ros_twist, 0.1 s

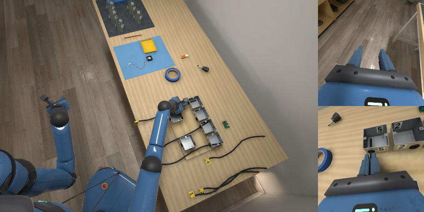R 801 -97 55, 69 -34 -63, -51 -86 -9, 7. L 377 506 161, 35 74 -57, 91 -42 0, 48. Base. Camera 278 -146 1048, 38 17 -91, 51 -86 6

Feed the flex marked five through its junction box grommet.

right_twist: {linear: {x: 0.028, y: -0.019, z: -0.001}, angular: {x: 0.06, y: 0.03, z: 0.00}}
right_gripper: {position: 0.023}
left_twist: {linear: {x: 0.000, y: 0.000, z: 0.000}, angular: {x: 0.00, y: 0.00, z: 0.00}}
left_gripper: {position: 0.048}
cmd_vel: {linear: {x: 0.000, y: 0.000}, angular: {z: 0.00}}
